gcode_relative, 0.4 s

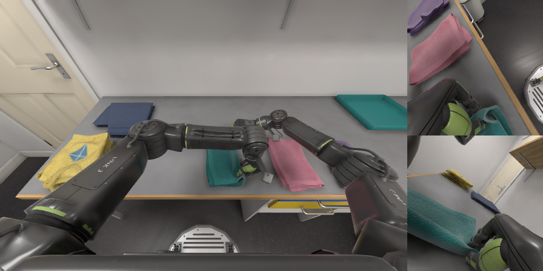R 534 -143 834, 0 43 -90, 14 89 43, 3, tips 16 32 124, 21 50 125, 5 50 127, -13 48 122, -28 50 110. L 347 -163 833, 0 41 -91, -15 90 41, 5, tips 16 -27 124, 21 -47 124, 6 -47 125, -13 -48 122, -28 -50 110. Base. Head 0 49. Camera 101 -3 1354, 66 0 -75, 0 -100 0

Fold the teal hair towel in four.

T1 G91 G1 X0.1 Y-0.2 Z-0.4 A-0.4 B0.1 C0.0 S47.3
T1 M100 (thumb) -4.0 -46.4 14.1
T1 M100 (index) 1.0 41.4 7.1
T1 M100 (middle) -0.3 31.9 2.8
T1 M100 (ring) -0.2 23.3 0.0
T1 M100 (little) 1.8 21.8 -1.3
T2 G91 G1 X0.2 Y-1.1 Z-0.4 A-0.5 B0.1 C0.0 S47.7
T2 M100 (thumb) -3.7 44.1 13.4
T2 M100 (index) 1.8 -41.2 5.4
T2 M100 (middle) -1.0 -33.0 2.8
T2 M100 (ring) -0.3 -23.1 -0.2
T2 M100 (little) 0.6 -20.8 -0.3
